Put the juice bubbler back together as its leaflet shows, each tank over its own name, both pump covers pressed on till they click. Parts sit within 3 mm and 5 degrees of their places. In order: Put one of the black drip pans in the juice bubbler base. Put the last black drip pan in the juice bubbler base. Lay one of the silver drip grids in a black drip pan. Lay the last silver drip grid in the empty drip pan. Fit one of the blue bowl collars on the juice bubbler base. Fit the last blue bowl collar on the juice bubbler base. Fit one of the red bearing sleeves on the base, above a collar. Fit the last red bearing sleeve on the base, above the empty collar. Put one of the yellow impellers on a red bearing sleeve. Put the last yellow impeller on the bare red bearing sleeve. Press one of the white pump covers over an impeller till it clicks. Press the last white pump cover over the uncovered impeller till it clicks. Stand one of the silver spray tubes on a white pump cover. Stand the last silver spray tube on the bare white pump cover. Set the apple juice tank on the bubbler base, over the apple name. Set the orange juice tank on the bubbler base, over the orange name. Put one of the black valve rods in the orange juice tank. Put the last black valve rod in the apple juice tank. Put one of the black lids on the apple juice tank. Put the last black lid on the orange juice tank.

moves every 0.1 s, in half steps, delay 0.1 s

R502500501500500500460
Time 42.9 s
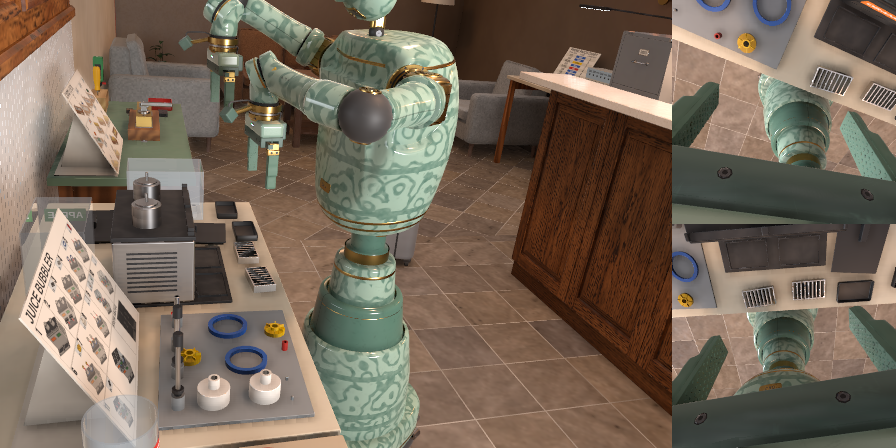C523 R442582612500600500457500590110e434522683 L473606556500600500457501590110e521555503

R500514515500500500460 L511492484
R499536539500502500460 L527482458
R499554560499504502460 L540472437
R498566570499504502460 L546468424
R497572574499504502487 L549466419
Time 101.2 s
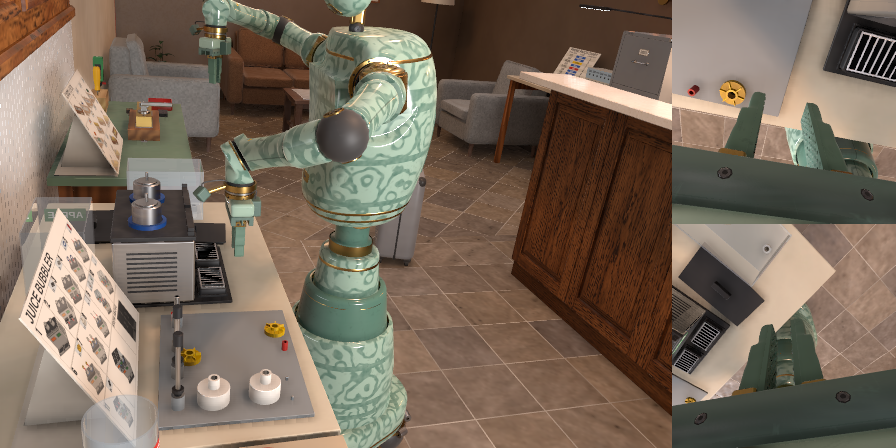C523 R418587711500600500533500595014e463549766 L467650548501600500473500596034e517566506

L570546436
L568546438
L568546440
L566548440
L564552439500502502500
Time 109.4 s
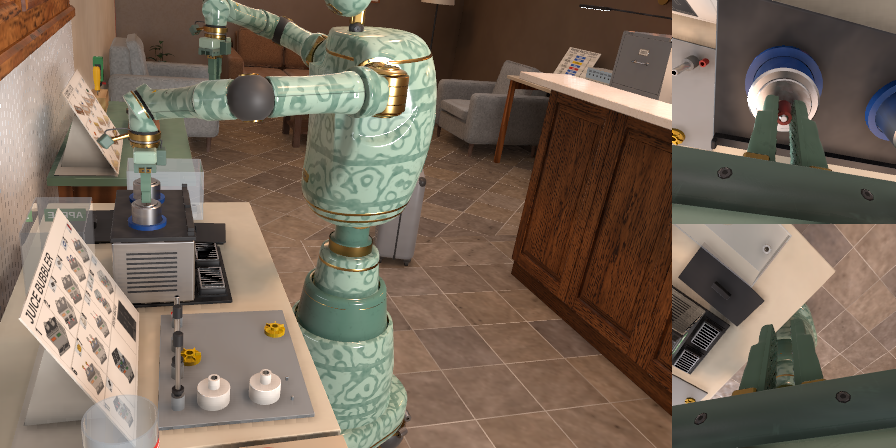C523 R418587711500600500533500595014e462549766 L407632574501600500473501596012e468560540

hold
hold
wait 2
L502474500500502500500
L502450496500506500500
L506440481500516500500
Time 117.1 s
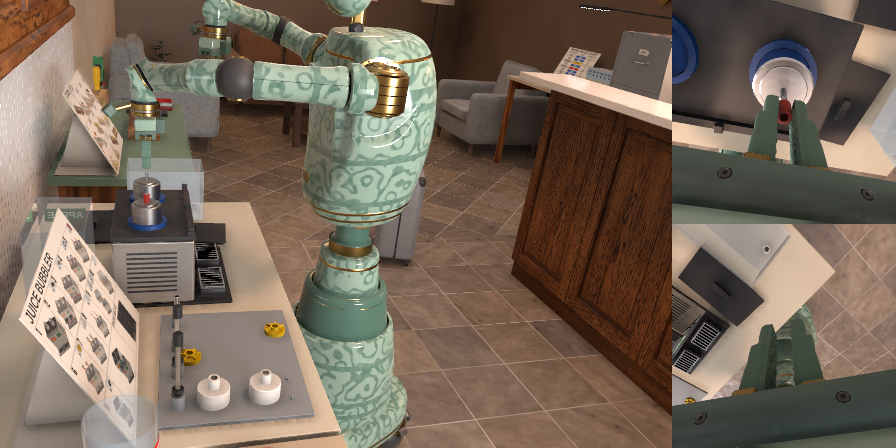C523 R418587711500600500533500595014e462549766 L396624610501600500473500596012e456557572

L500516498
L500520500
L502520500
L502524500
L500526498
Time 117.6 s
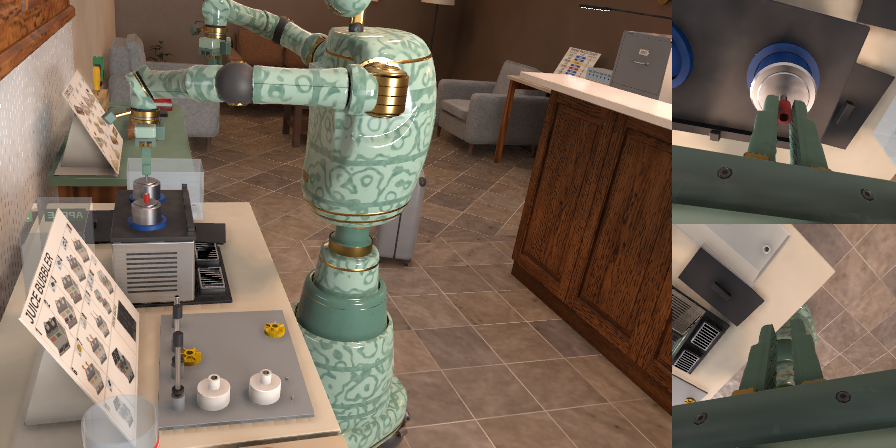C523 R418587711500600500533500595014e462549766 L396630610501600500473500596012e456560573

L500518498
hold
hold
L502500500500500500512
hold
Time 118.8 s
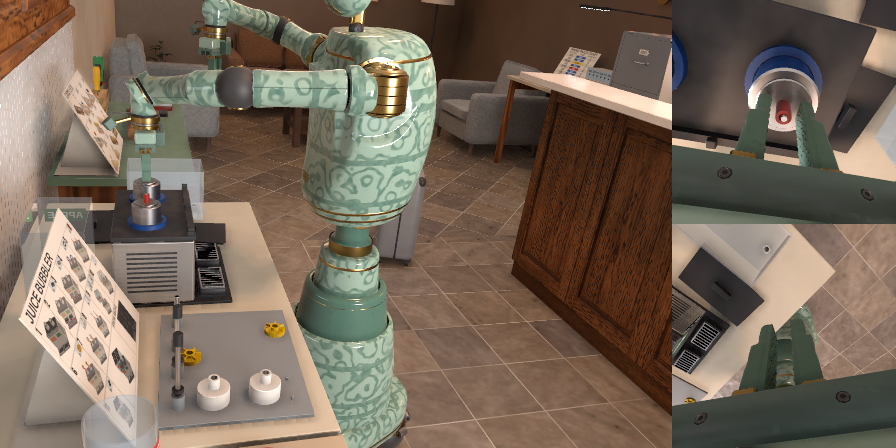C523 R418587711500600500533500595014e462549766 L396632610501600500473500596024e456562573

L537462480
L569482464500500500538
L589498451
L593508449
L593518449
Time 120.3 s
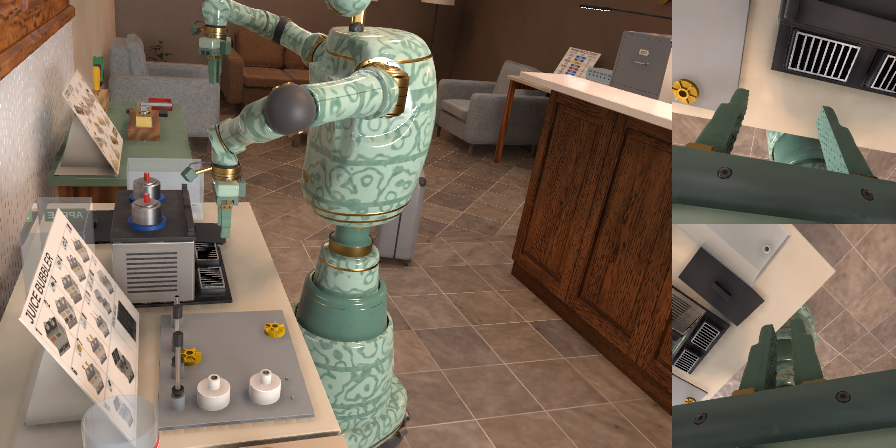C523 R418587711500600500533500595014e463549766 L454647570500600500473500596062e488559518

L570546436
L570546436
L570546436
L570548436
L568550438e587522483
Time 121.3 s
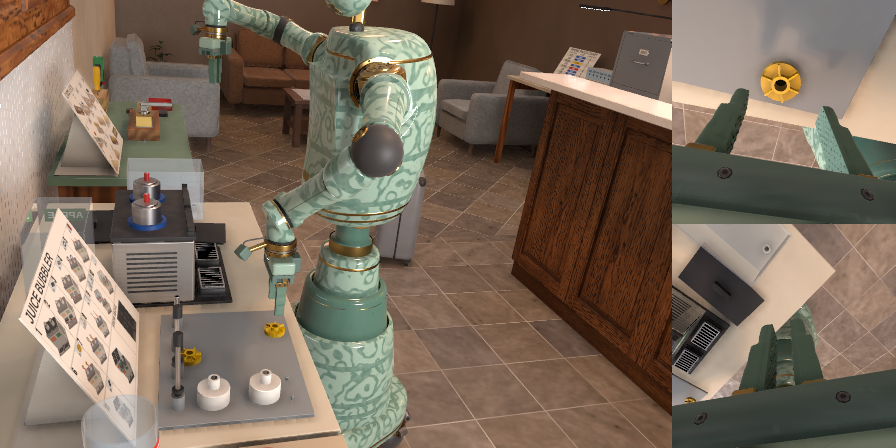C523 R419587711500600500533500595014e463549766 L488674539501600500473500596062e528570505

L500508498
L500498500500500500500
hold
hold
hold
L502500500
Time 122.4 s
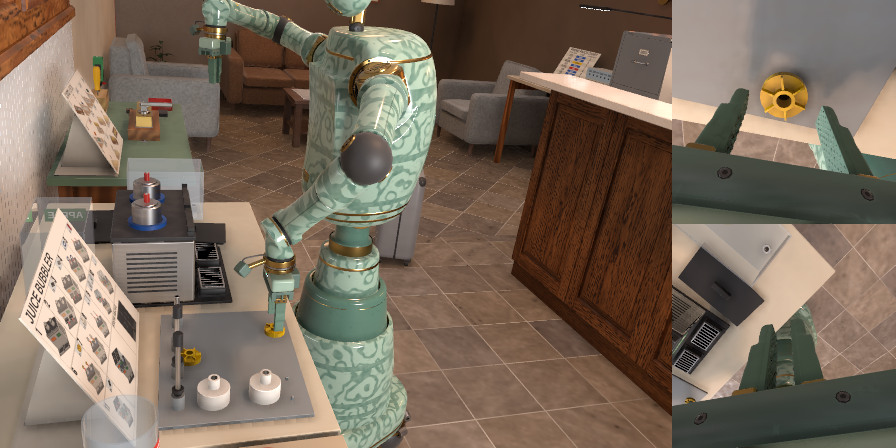C523 R418587711500600500533500595014e463549766 L488683539501600500473501596062e524574506

L502530500
L500522500502502500500
hold
L502502500500500500500
hold
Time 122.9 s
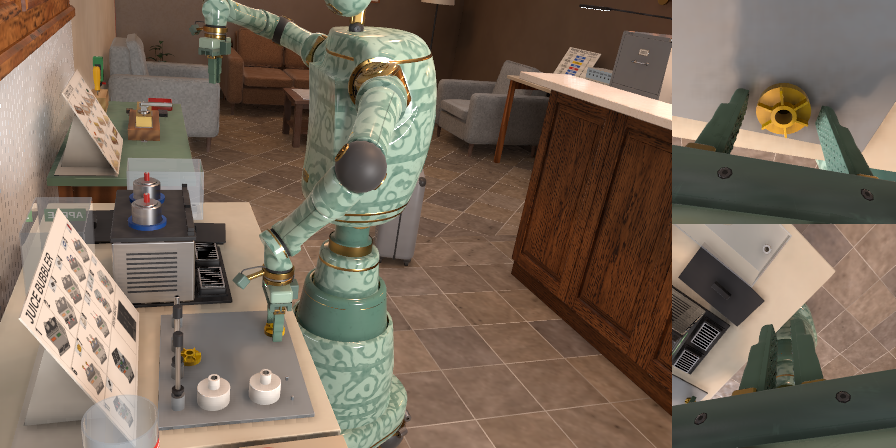C523 R418587711500600500533500595014e462549766 L488689539501600500473500596062e522578507

hold
L500498500500500500460
L500498500500500500460
L500498500500500500460
L500500500500500500490
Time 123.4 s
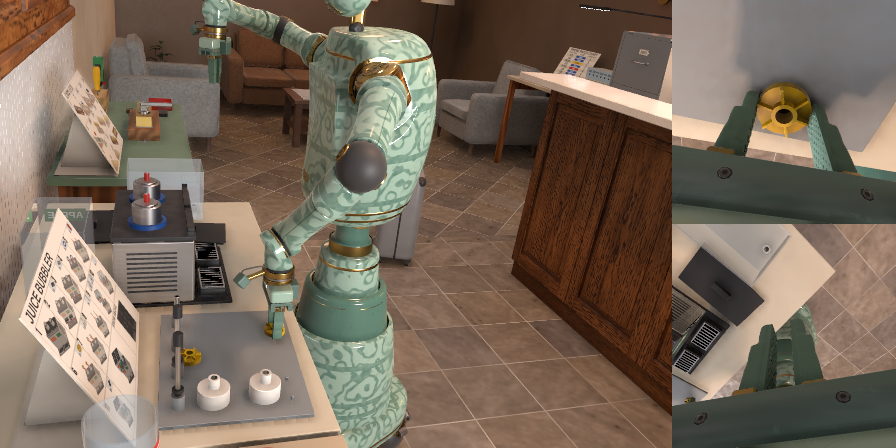C523 R418587711500600500533500595014e462549766 L488688539501600500473500596044e522578507

L498486504500500500490
L491462511500500500490
L477442525
L460432543
L447430556
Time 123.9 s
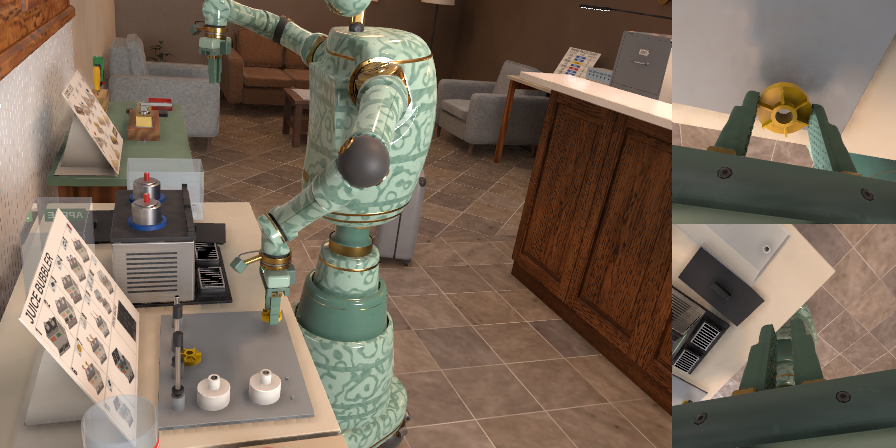C523 R419587711500600500533500595014e462549766 L484679543501600500473500596044e523576506

L442432559
L440432561e436482512
L442434563
L440436563
L438436563
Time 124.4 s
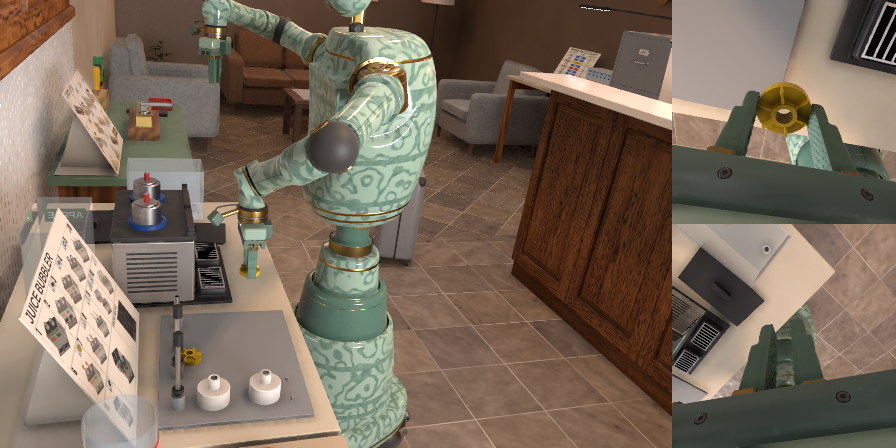C523 R418587711500600500533500595014e462549765 L469661559501600500473500596044e509571509

L438436563
L438440561
L434440560
L432440560500498500500
L430442560
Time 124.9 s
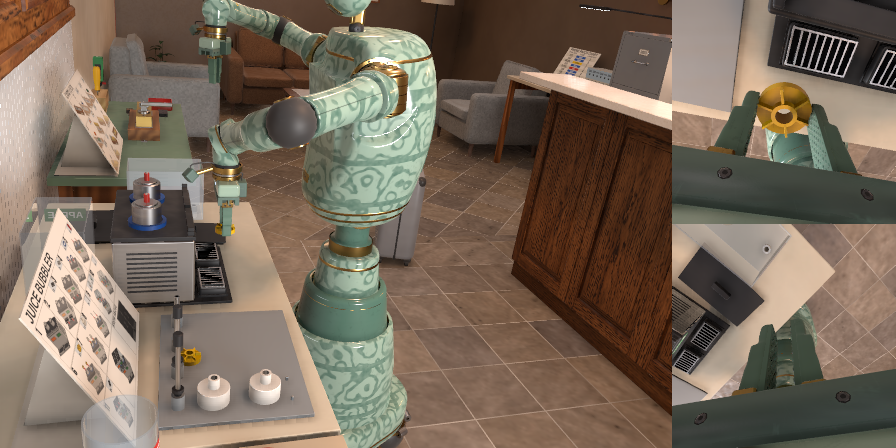C523 R418587711500600500533500595014e462549765 L451644575501600500473500596044e489564518

L428446558
L423450555
L419454550
L417458550
L413462550
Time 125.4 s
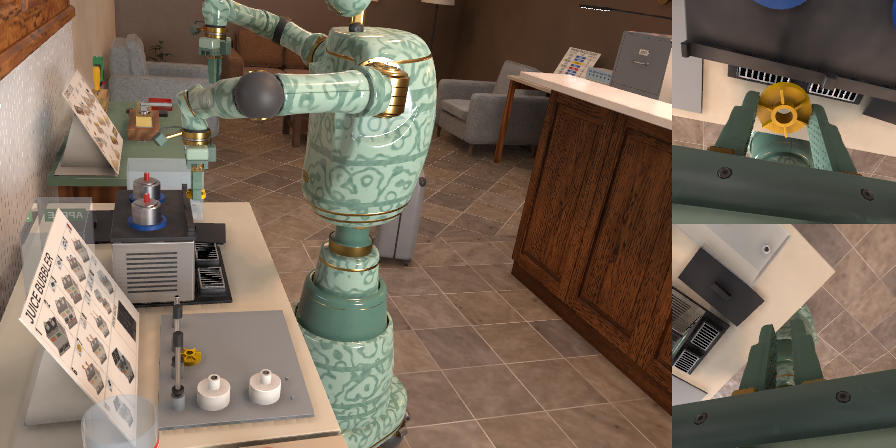C523 R418587711500600500533500595014e462549765 L430631590502600500473501596044e472557534

L413466552
L413466552
L413470552
L411474551
L428490542
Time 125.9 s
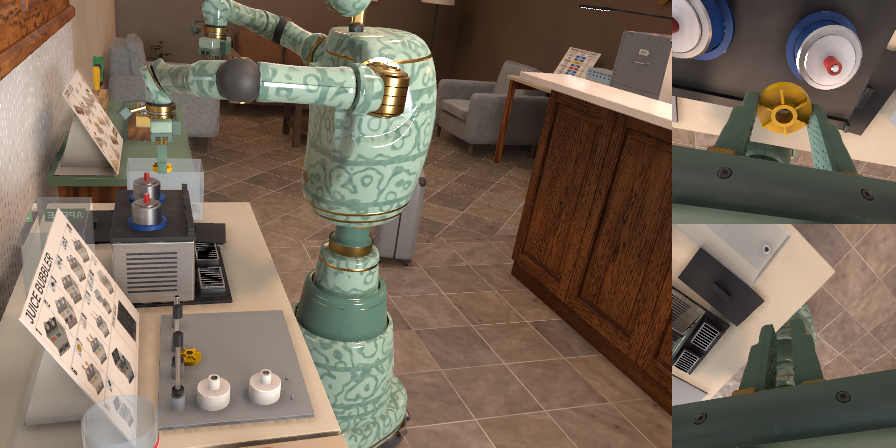C523 R418587711500600500533500595014e462549765 L405622605502600500473501596044e460555556

L454516527
L476524511
L492514501
L498504498
hold
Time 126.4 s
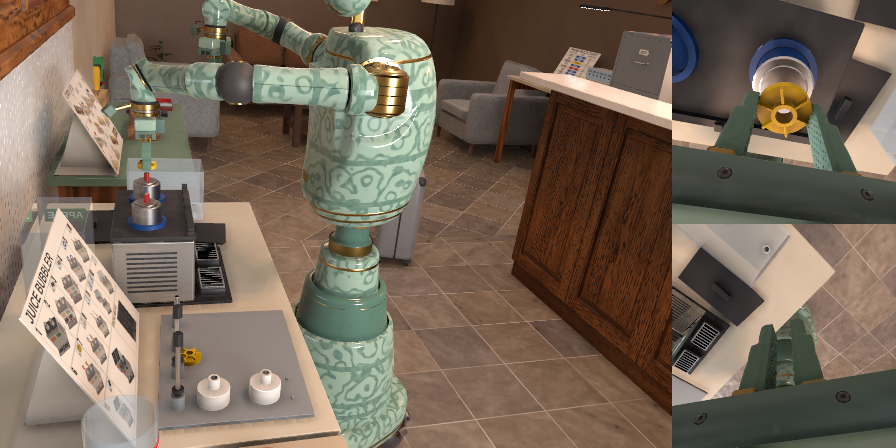C523 R418587711500600500533500595014e462549765 L396624610501600500473501596044e456559572

hold
L500510498
L500520498
L500522498
L500520498
L500524500
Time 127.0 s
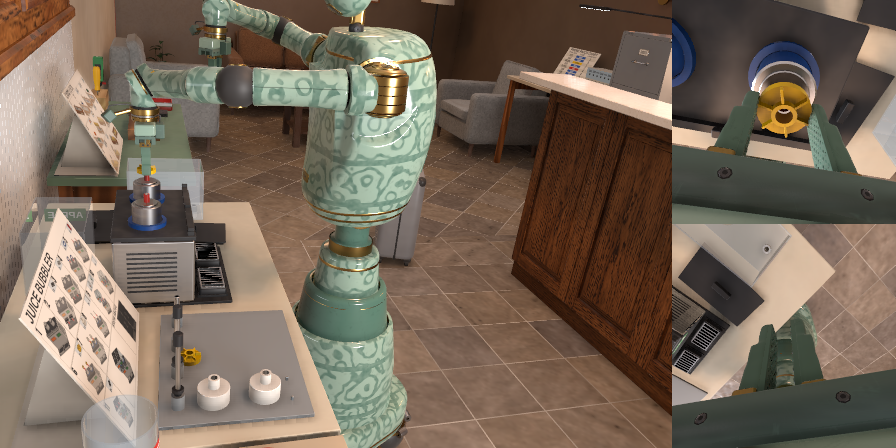C523 R418587711500600500533500595014e462549766 L396628609501600500473501596044e456562573

L502528500
L502520500
hold
L500512498500500500490
L500512498500500500490
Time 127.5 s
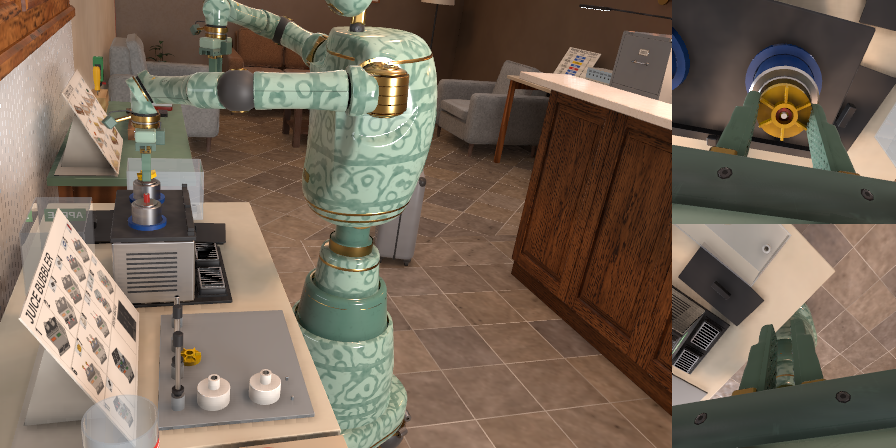C523 R419586711500600500533500595014e462549766 L396631610501600500473501596042e457563573

L500512498500500500490
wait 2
L500504498
L500494498
L500484498
L502478500
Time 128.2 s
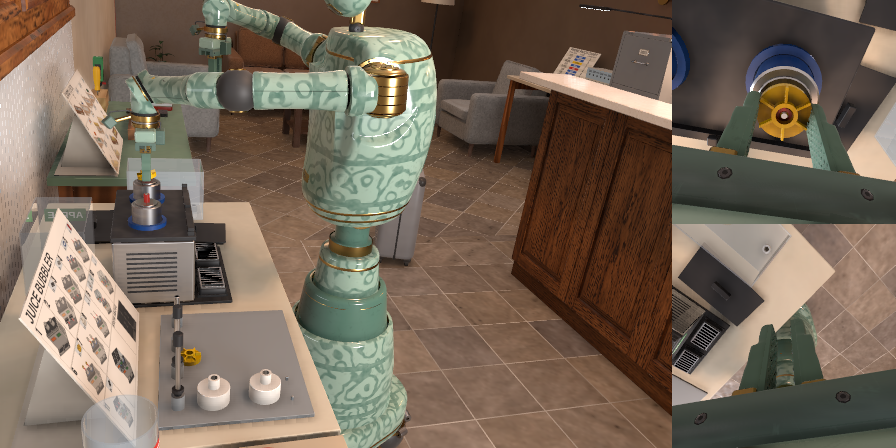C523 R418587711500600500533500595014e462549766 L396631609501600500473501596042e457563573

L502484500
hold
hold
hold
L500498500497500510500
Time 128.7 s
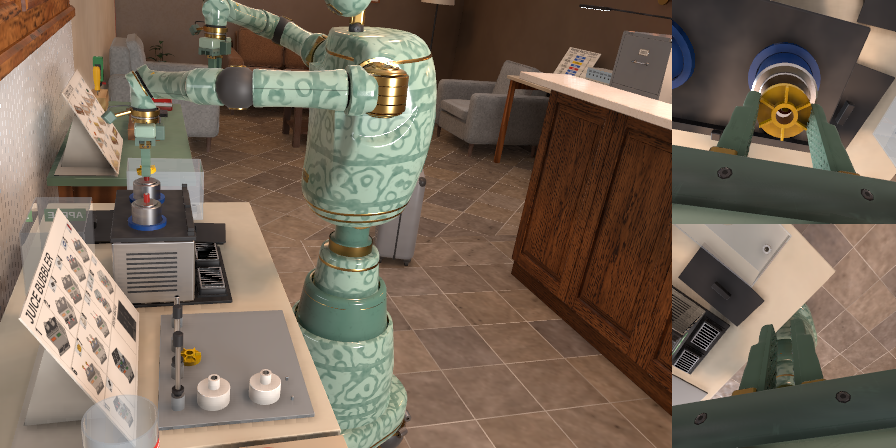C523 R418587711500600500533500595014e462549766 L396628609501600500473501596042e456561572

L500498500495500522500
L502500500495500524500
L502502500498500520500
L500504500498500514500e504490482
L500510500499500508500
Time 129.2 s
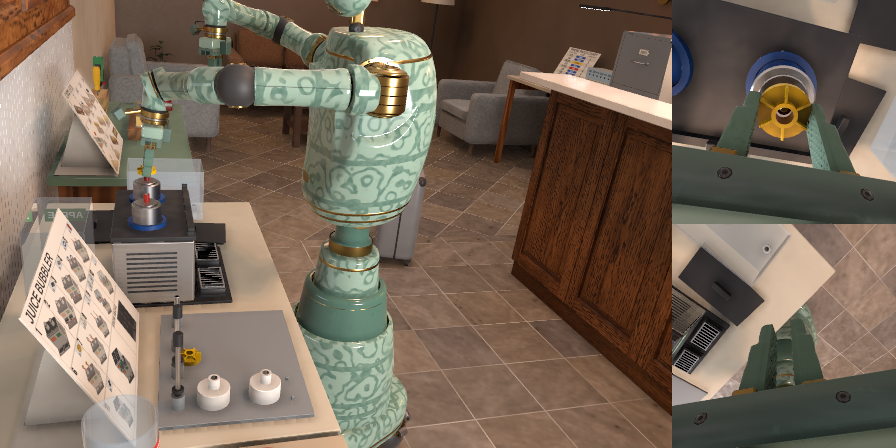C523 R418587711500600500533500595014e462549766 L396628609484599496473499596042e458559565

L500520500
L502530500
L500518500
L500498500
hold
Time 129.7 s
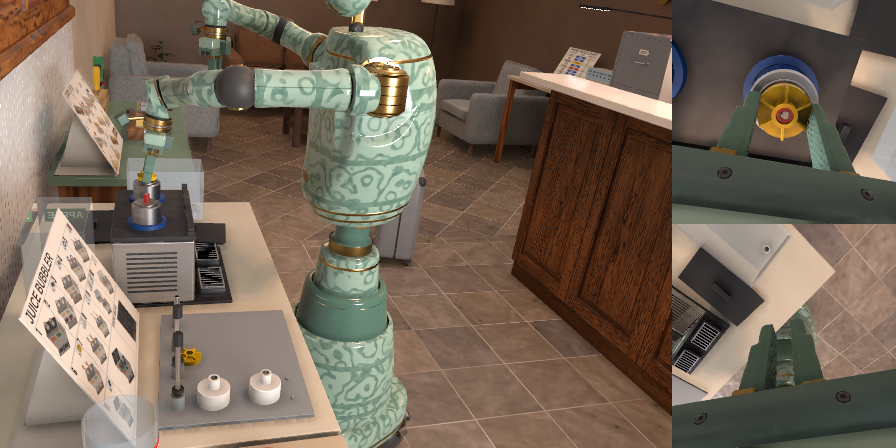C523 R418587711500600500533500595014e462549766 L396632610482598496473499596042e458560565

hold
L502500500
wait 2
L502492500
L502480498498500500500
L500478498
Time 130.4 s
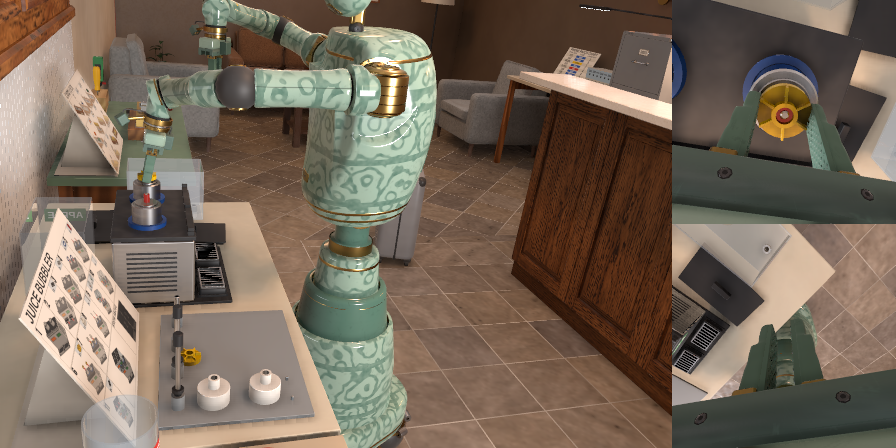C523 R418587711500600500533500595014e462549766 L396631609482598496473499596042e458560565

L500488500
hold
hold
L502506500
L502512500
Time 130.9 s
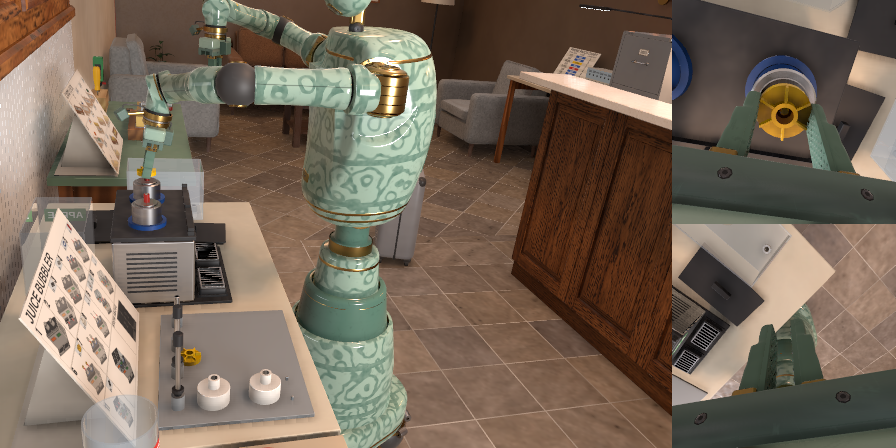C523 R418587711500600500533500595014e462549766 L396629609482598495473500596042e458558565

L500518500
L500518500
L500512500
hold
hold
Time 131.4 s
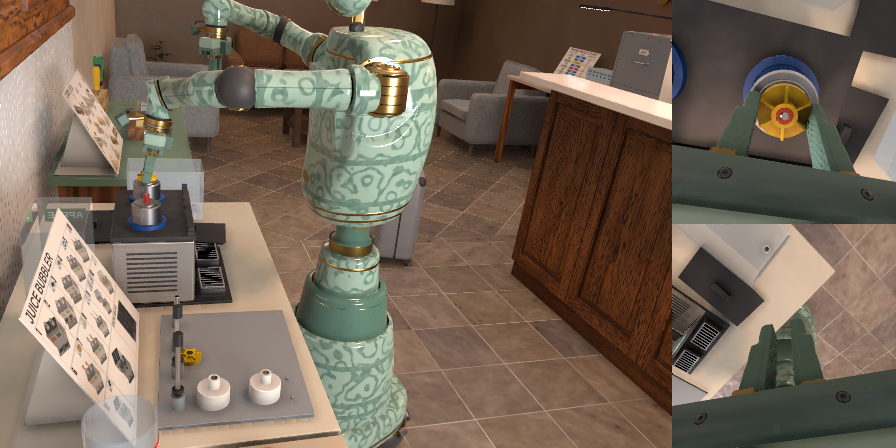C523 R419586711500600500533500595014e462549766 L396632609482598495473500596042e458561565

hold
L502498500
L502490500
L500482498
L500480498
L502486500
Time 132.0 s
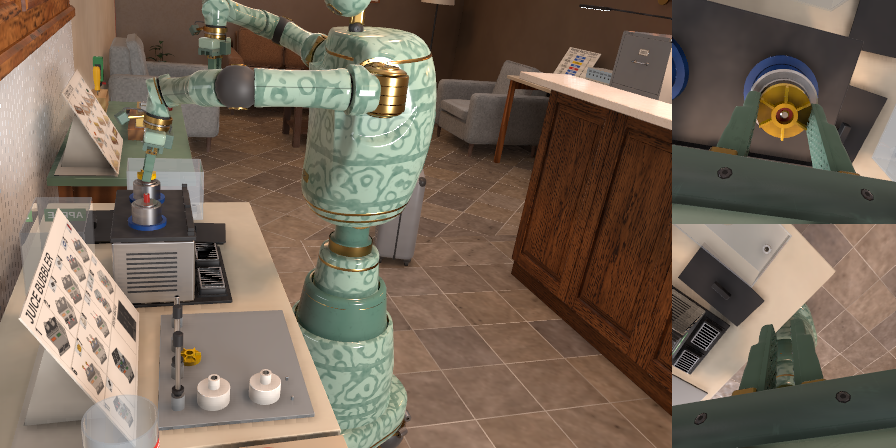C523 R418587711500600500533500595014e462549766 L396630609482598495473500596042e458559565

hold
hold
L500500500
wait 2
L500504500
L500512500
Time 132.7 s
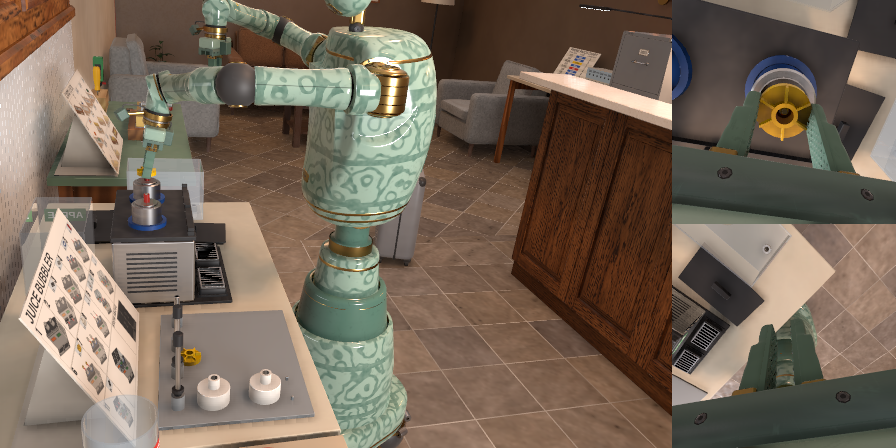C523 R418587711500600500533500595014e462549766 L396629609482598495473500596042e458559565

L500514500
L500514500
hold
L500502500502500502500
hold
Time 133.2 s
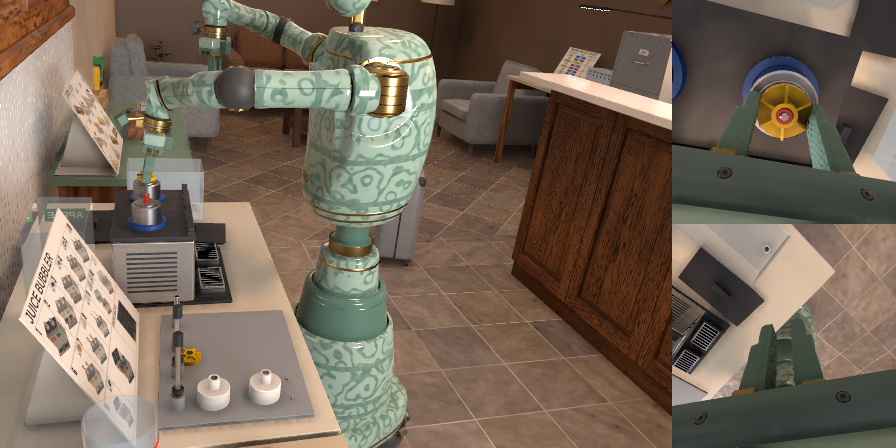C523 R418587711500600500533500595014e462549766 L396632610482598495473500596042e458561565

hold
hold
L502500500500500500514
hold
hold
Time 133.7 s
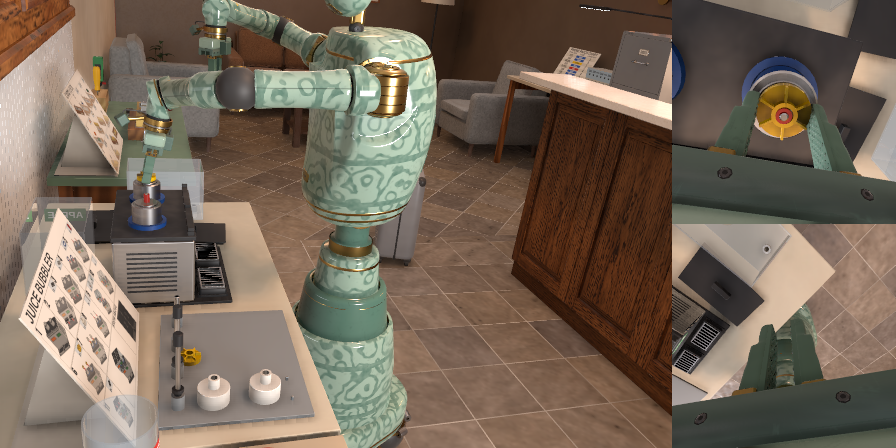C523 R418587711500600500533500595014e462549766 L396632610481598495473499596056e458561565

hold
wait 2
L502476496
L505454489
L519452460500508498500
L533466429500518496506
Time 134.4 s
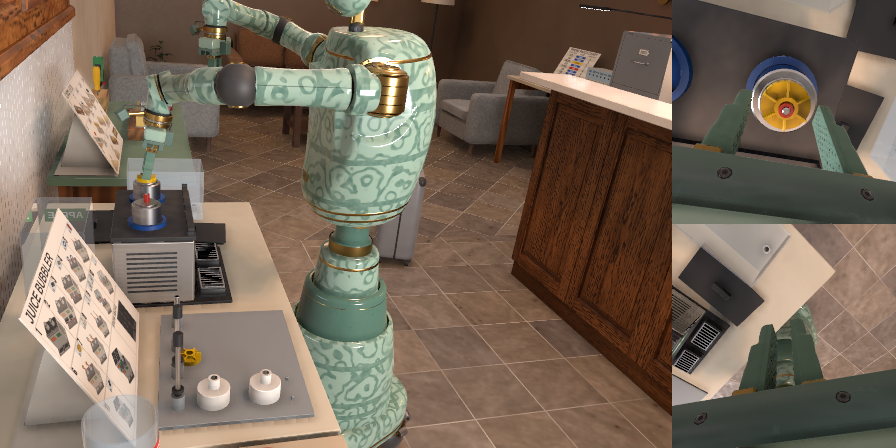C523 R418587711500600500533500595014e462549766 L396628609481598496473499596056e458558563

L539478410500526496500
L544488403501530494500
L546496401501532494500
L548502401499532494500
L548516403499532494500e555508428
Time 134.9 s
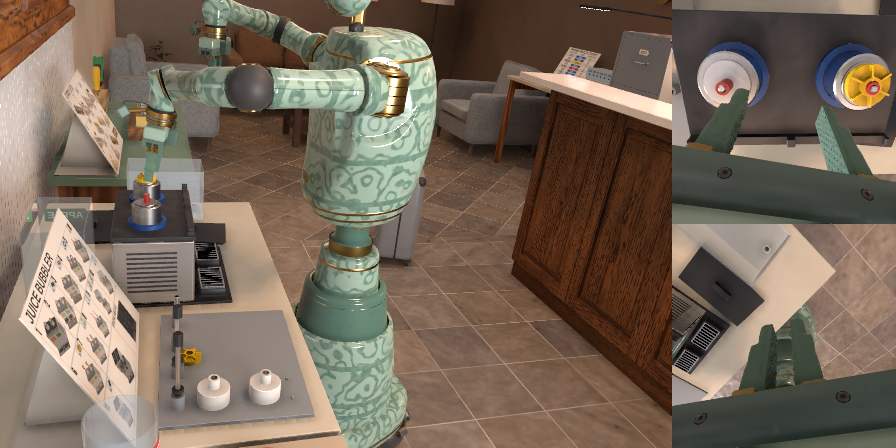C523 R418587711500600500533500595014e463549766 L407622586484599500496499600062e469555539

L548528407499532494500
L545540409499532494500
L545550413499532494500
L543552415499532494500
L545554417497532496500
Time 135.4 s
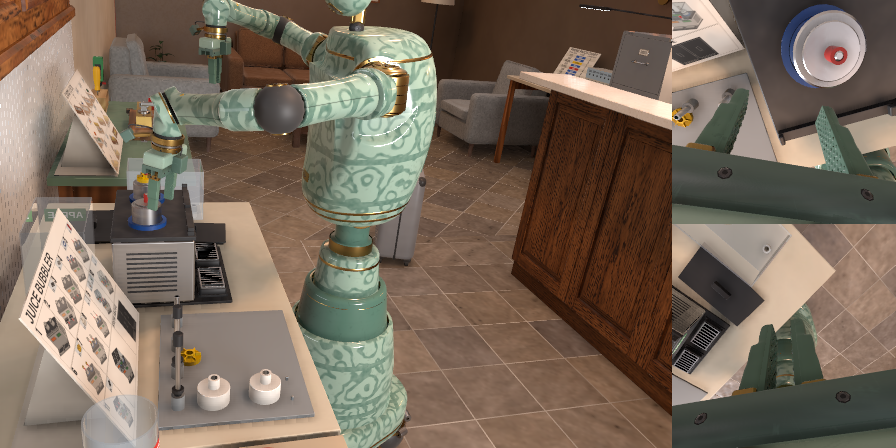C523 R418587711500600500533500595014e463548766 L420632559490599504529499596062e487563519

L544554419497532496500
L544556419497530496500
L542556419497530496500
L542556421497532496500
L544558421496532498500
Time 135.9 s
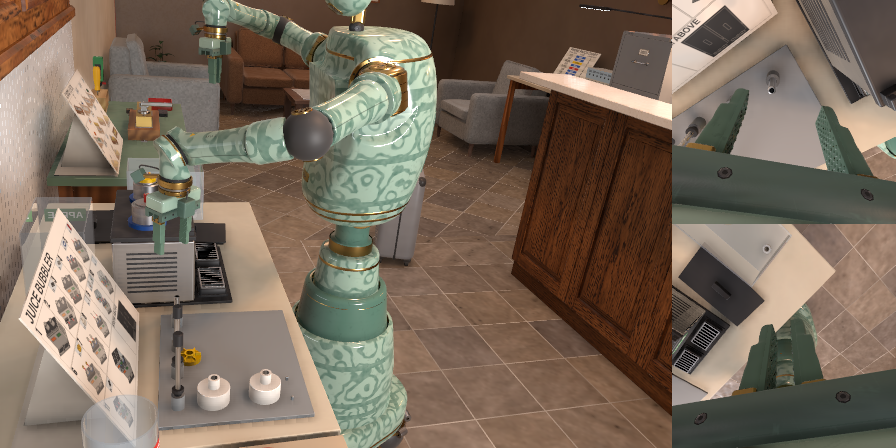C523 R418587711500600500533500595014e463548766 L431646539495600504553499585062e498569513

L544558421496532498500
L544560421496532498500
L542562423496532498500
L539564426494530497500
L537564432494528497500e510520501
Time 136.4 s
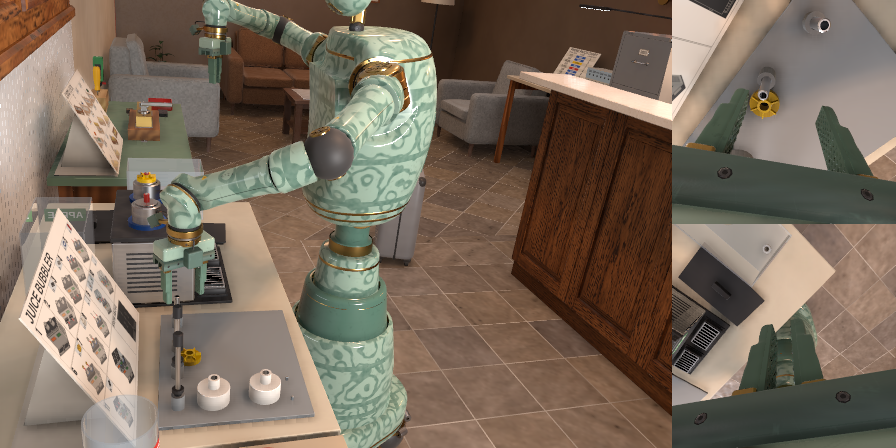C523 R419587711500600500533500595014e463548766 L443663517500600502577499564062e507576511

L526560453496522500500
L513552479498512500500
L503530494
L500510500
hold
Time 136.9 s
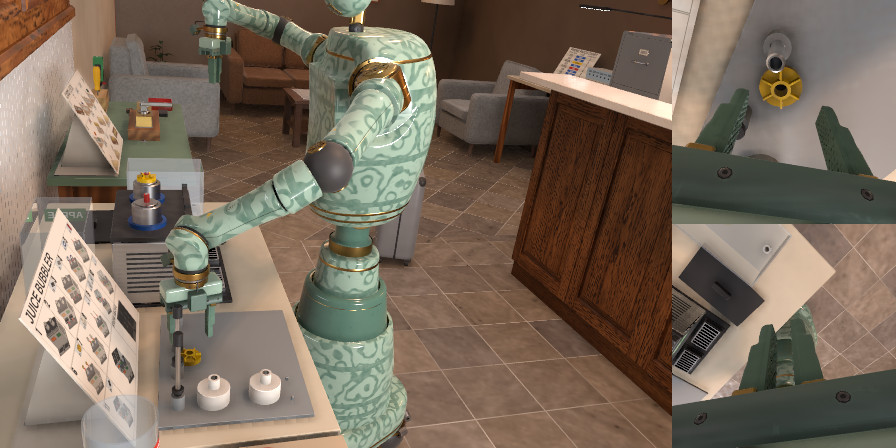C523 R418587711500600500533500595014e462549766 L449677507502600500586499551062e507582512

hold
hold
L498518500500502502500
L498536500
L498540500
L498534500
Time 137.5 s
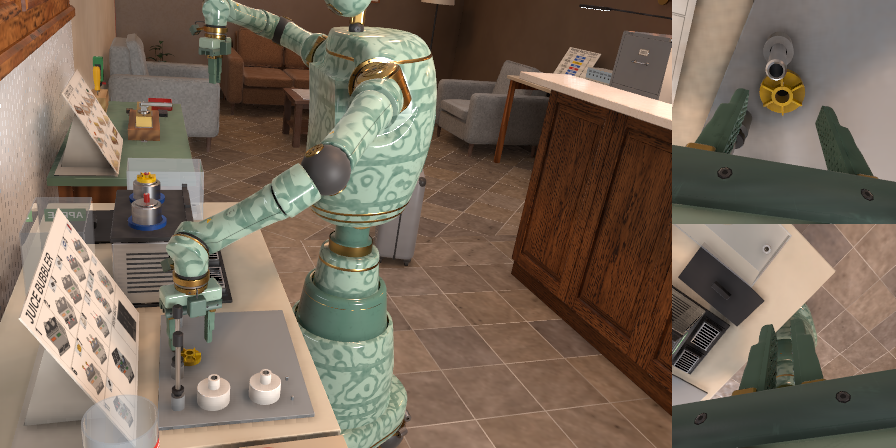C523 R419587711500600500533500595014e462549766 L448681507501600500586499550062e506584514

L500528500
L502526500
L500516500
L500504500
hold
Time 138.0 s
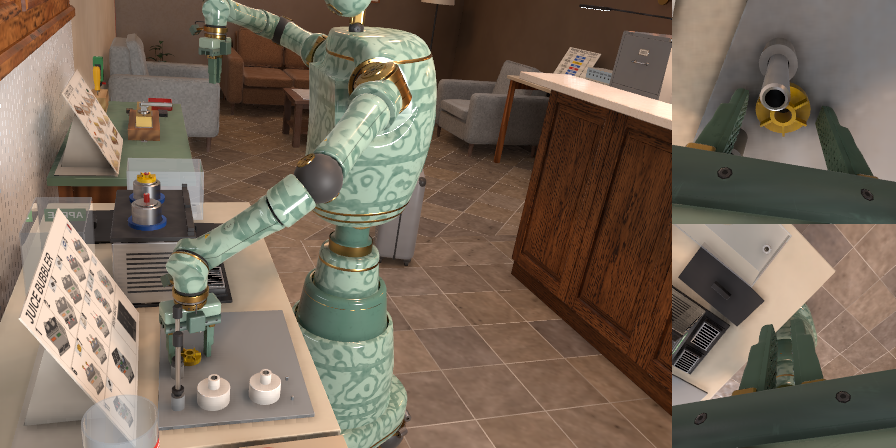C523 R418587711500600500533500595014e462549766 L448689507501600500586499550062e504589517

hold
L500498500500500500460
L500500500500500500460
L500500500500500500460
L502500500500500500490
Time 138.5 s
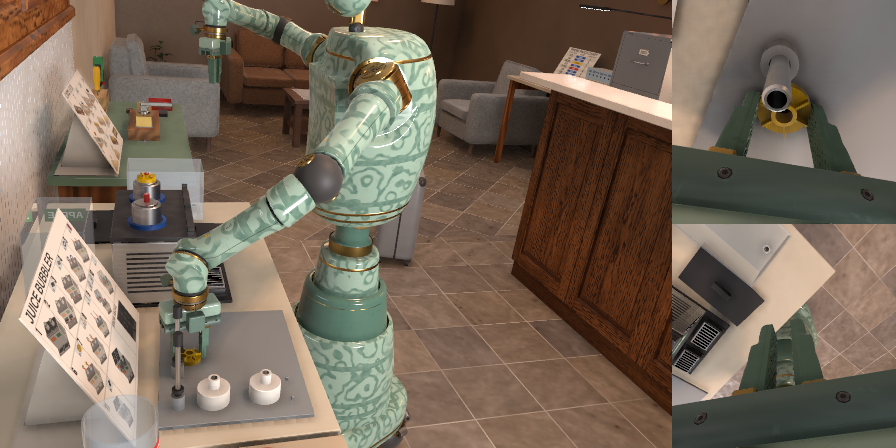C523 R418587711500600500533500595014e462549766 L448689507501600500586500550043e503589517

L502496500500500500490
L505474505500500500490
L510448513
L522430531500488500500
L533422546500476500500
L536418555502470498500e544446471
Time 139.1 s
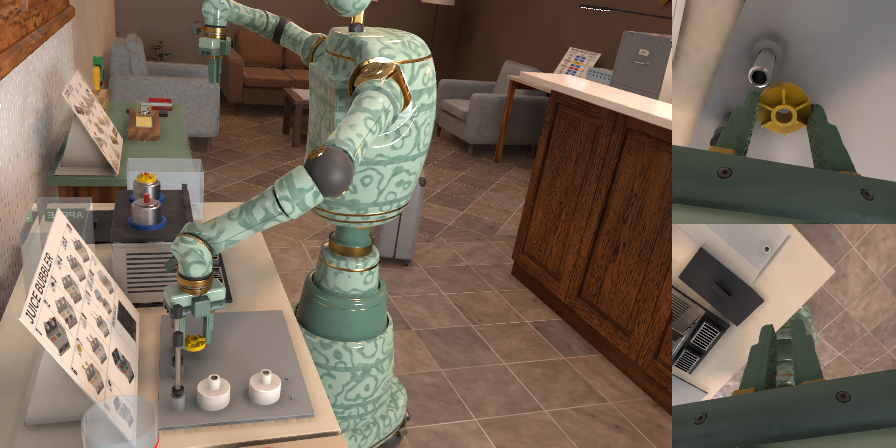C523 R418587711500600500533500595014e462549766 L450679510500600499584501554043e509582512

L533418560502466498500e539448477
L529420562502466498500
L522420565502464498500
L510422568502464498500
L499422570500466498500
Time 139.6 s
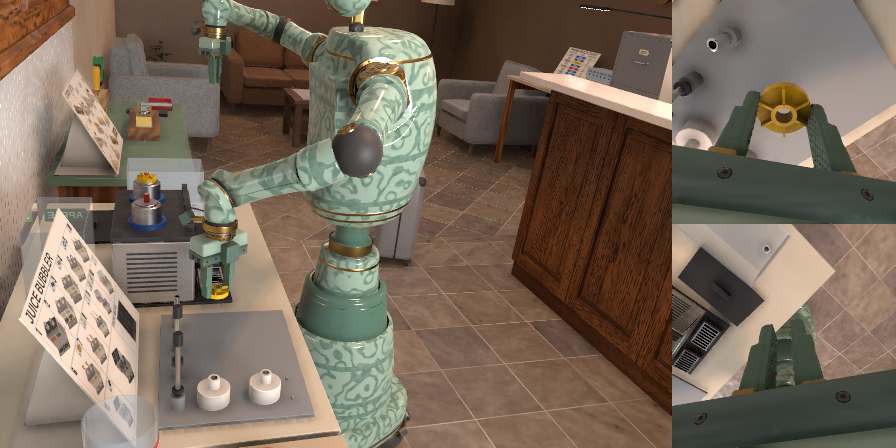C523 R418587711500600500533500595014e462549766 L458657526499600499564501577043e520570506

L481426570500466498500
L465432570502464498500
L447440568502464498500
L436446563500466498500
L428454558500466500500
